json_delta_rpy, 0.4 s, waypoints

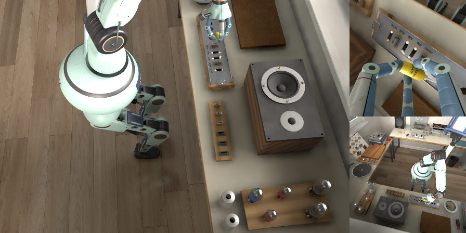R 391 62 102, -1 -43 -90, 1 90 -43, 24, tips 0 -19 145, 17 10 146, -17 10 146. Base. Camera 135 -799 1202, 3 43 -90, 99 -11 -2

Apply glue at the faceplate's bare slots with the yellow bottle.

{"arm": {"position": {"x": 66.1, "y": -82.6, "z": -3.8}, "rotation": {"roll": 16.0, "pitch": -1.2, "yaw": -22.2}, "grip": 0.06, "thumb": {"thumb_x": 0.0, "thumb_y": 4.0, "thumb_z": -1.0}, "index": {"index_x": -11.0, "index_y": -4.0, "index_z": -5.0}, "middle": {"middle_x": 9.7, "middle_y": -3.7, "middle_z": -4.0}}, "base": {"forward": -0.1, "left": -0.1, "turn_left": 0.0}}
